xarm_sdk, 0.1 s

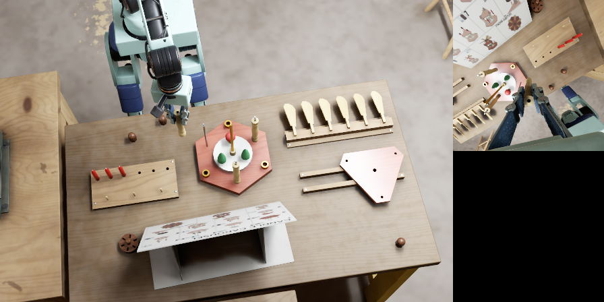R 475 68 281, 0 0 -100, -31 -95 0, 18. Base. Camera 1294 134 1747, -43 3 -90, 16 99 -4
arm.set_servo_cartesian([475.2, 68.2, 281.5, 179.8, -0.1, -17.9])
arm.set_gripper_position(113)
base.move(0.0, 0.0, 0.0)

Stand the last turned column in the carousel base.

arm.set_servo_cartesian([459.4, 114.8, 292.4, 180.2, 0.2, -9.4])
arm.set_gripper_position(0)
